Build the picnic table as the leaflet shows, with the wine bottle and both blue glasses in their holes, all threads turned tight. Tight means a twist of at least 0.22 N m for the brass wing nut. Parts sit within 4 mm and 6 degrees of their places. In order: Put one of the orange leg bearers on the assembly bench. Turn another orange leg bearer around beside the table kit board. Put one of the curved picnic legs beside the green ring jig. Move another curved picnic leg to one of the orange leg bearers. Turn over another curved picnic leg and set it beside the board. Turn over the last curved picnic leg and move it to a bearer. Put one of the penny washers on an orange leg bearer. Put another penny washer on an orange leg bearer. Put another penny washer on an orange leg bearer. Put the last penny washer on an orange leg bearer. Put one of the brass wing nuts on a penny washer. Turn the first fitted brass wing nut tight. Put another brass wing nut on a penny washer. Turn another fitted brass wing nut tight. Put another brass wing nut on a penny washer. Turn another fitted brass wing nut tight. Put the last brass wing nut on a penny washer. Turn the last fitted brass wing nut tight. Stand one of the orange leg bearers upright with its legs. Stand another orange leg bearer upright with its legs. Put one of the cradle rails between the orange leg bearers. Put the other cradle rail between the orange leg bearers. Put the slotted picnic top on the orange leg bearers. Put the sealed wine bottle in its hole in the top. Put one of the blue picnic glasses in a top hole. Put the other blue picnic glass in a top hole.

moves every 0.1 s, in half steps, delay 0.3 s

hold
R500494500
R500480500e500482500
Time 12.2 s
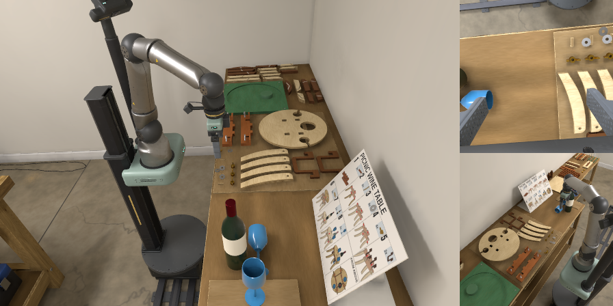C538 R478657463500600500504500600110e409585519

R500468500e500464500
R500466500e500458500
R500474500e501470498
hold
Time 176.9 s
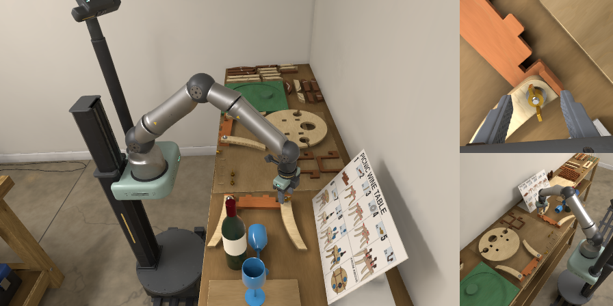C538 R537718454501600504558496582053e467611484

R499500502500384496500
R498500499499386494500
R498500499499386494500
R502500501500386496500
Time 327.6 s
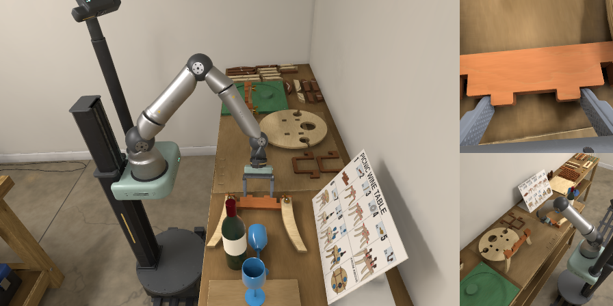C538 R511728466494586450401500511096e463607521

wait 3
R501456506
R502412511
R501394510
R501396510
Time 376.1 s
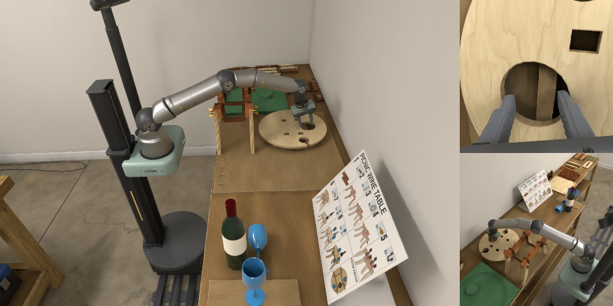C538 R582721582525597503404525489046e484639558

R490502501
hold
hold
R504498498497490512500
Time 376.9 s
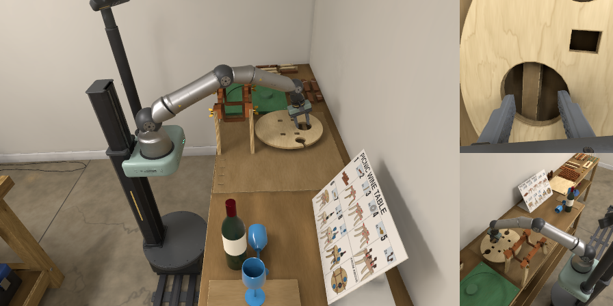C538 R578721582521598503403521485047e483636557

R503518502
R502508501
hold
hold
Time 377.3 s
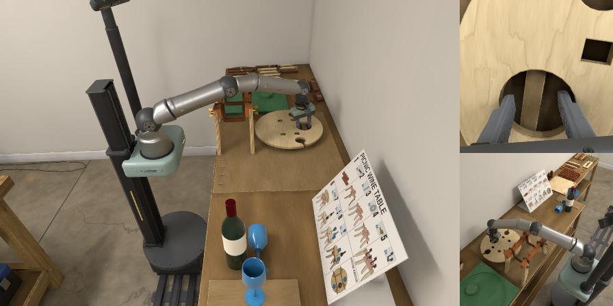C538 R579725581513599503403513479047e486647557

hold
R498500499500500500526
R497500498
hold
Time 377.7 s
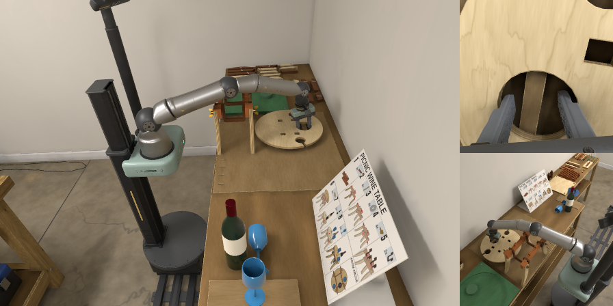C538 R580726581514599503403514479047e486648557

hold
R500498500
hold
R500490500
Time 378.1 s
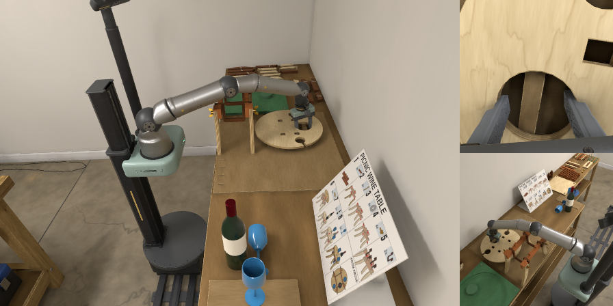C538 R579726581513599503403514479060e486647557

R500482500
R500470500
R501460498502504501500
R499444483501524503500
R496428466501544503500
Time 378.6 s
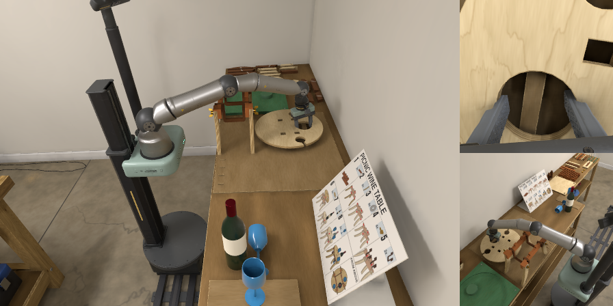C538 R579725581514599503403515479061e486646557

R491420459501556503500
R487418458500560504500
R483418460500560504500
R478416464501558503500
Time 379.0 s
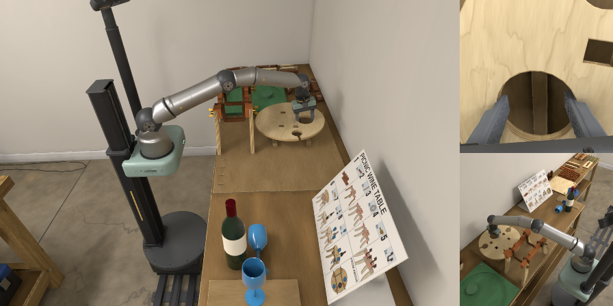C538 R580714578516599501401516497061e484639556

R472416466501558503500
R470418469501558503500
R467418474503558502500
R463416481503560502500
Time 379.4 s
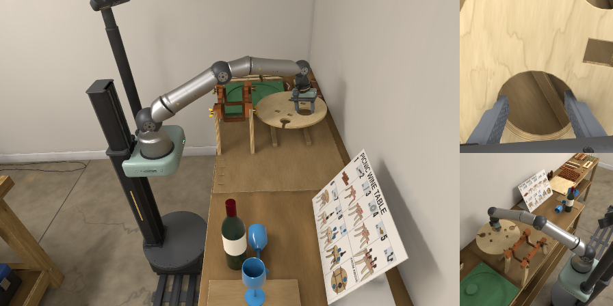C538 R576694568514599493414515548061e480629556

R459416486503558502500
R456420491503556502500
R445428493502552504500
R432438499502542504500
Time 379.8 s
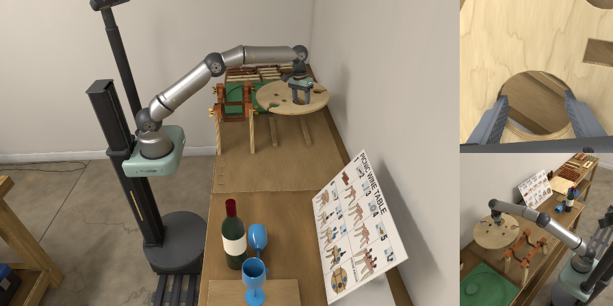C538 R568677562509599487446515583061e475620556

R417462504502524504500
R405482503502508504500
R401492506504500505500
R401494506503498507500
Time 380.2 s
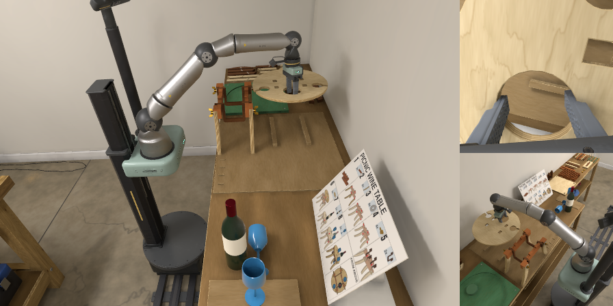C538 R555663561502599485479515597061e466609557

R401494506503498507500
R403496507506498506500
R404496505506498506500
R402494504504500505500
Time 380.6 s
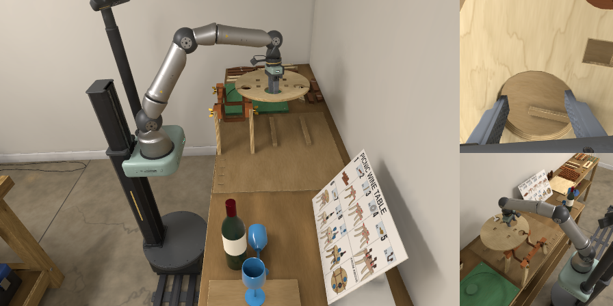C538 R534662561499599483480516597061e448593556

R403494507504500505500
R403494507505500508500
R404496505
R411496505504500505500
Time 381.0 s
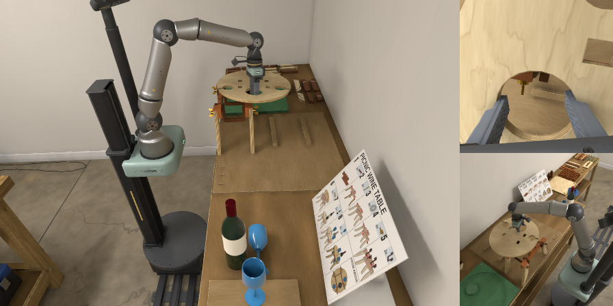C538 R515662562496599484479515597061e431583552

R445494505
R483496504
hold
R502496501
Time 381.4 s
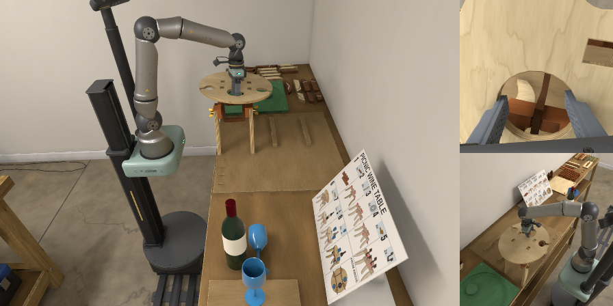C538 R492662563492598483478514597062e416578546

hold
hold
hold
hold
hold
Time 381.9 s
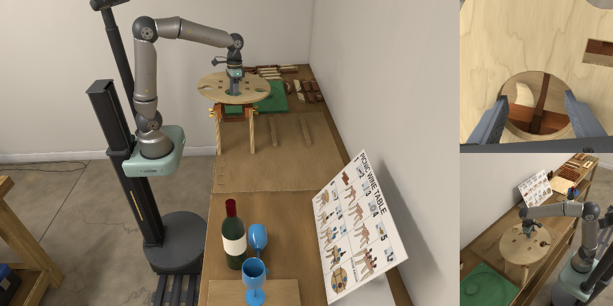C538 R491662563491598484478514597062e414578545

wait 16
R499502502506500502500
R499510502508500503500
R500514500508500503500
R500510500508500503500
R499504502
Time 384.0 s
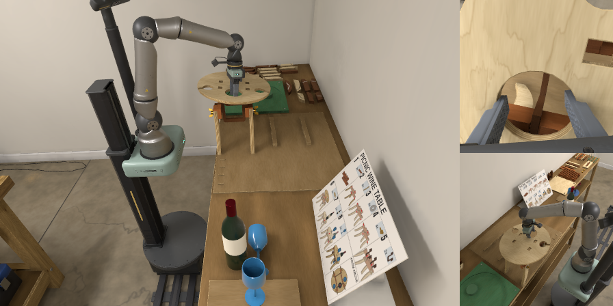C538 R491662563491598484478513597062e415578546

hold
R499496502504500500500
hold
hold
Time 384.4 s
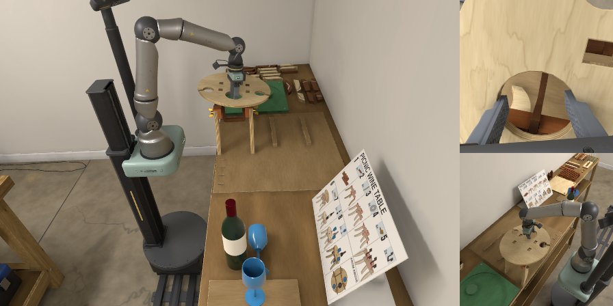C538 R491666563489598487478511597062e416578546

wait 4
R497498501
R497500501
R497500501
R496500502
R496500502
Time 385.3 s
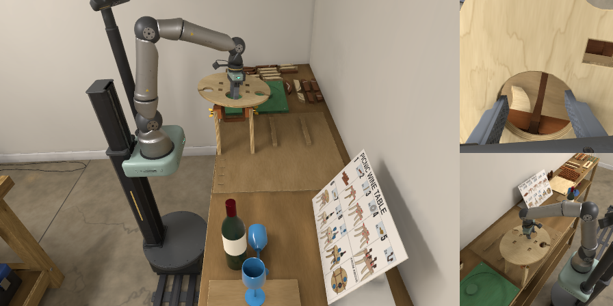C538 R491666563489598487478510597062e416578546

R496500502
R496498500
R496498500
R497500501
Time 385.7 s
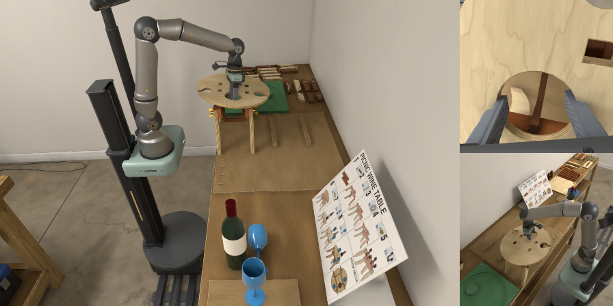C538 R490667563489598487478510597062e416578546

R499500502
R501500503
R502502501504500498500
R502504501504500493500
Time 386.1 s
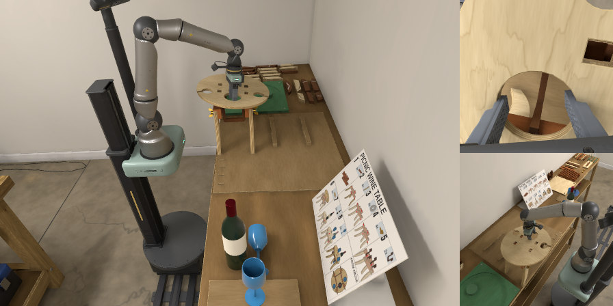C538 R490667563489599487478510597062e415578546

R499502502503500492500
R499500502503500495500
R502500501503500495500
R502498501505500496500
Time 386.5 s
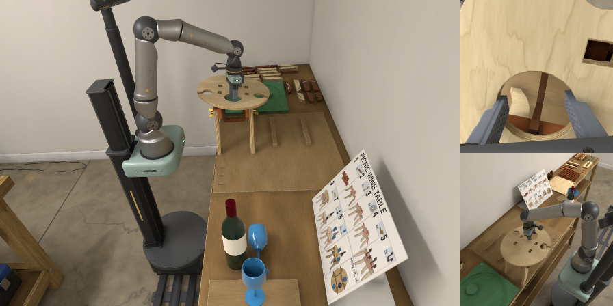C538 R490669563491599487479511597062e415578545

hold
hold
hold
hold
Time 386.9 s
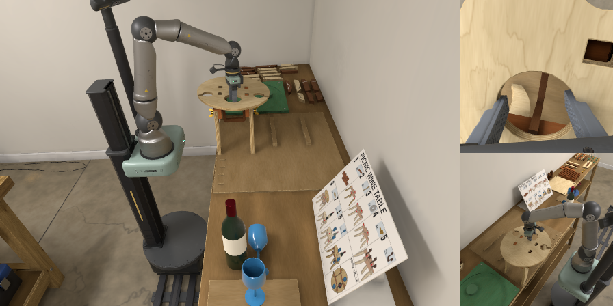C538 R490670563495599486479512597062e413577545

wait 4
R502498501504500498500
hold
R499498502
R497498501
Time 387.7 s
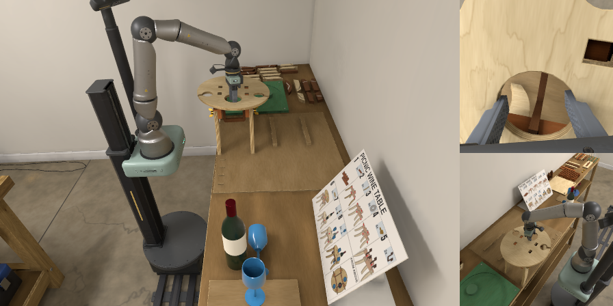C538 R490670563495599487479512597062e413577545

R496498502
R496498502
hold
R499498502
